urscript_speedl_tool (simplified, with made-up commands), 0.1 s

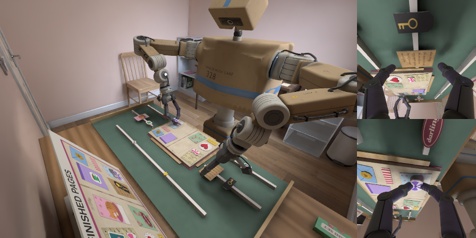R -12 467 769, 30 91 -29, 68 1 74, 15, tips 0 -15 146, 0 16 147. L 137 469 436, -28 91 32, -75 0 -66, 94, tips 0 55 146, 0 -55 147. Base. Camera 524, 1 52 85, 100 -2 0

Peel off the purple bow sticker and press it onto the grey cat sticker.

right: speedl(in_tool([0.011, 0.029, 0.042, 0.00, 0.00, 0.00]), a=5)
right: rq_move(254)
right: set_thumb([0.000, 0.000, 0.000])
right: set_index([0.000, 0.000, 0.000])
left: speedl(in_tool([0.025, 0.002, 0.040, 0.00, 0.00, 0.00]), a=5)
left: rq_move(64)
left: set_thumb([0.000, 0.000, 0.000])
left: set_index([0.000, 0.000, 0.000])
set_base([0.000, 0.000, 0.00])
